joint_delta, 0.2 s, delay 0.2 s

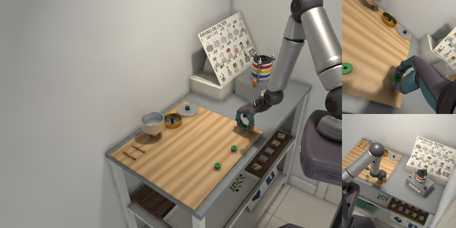R joints 53 53 14 126 -7 -32 -19, 397 -212 910, 0 0 -100, 93 -37 0, 19, tips 15 27 124, 24 61 125, 6 62 125, -10 40 59, -21 40 53. Torso joints 835. Base. Camera 198 854 1769, 39 -71 -59, -90 -42 -8

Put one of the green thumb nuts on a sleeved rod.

R502481503507500512504485t501512497i499492497m500496498r499502497l500502498 B500500500
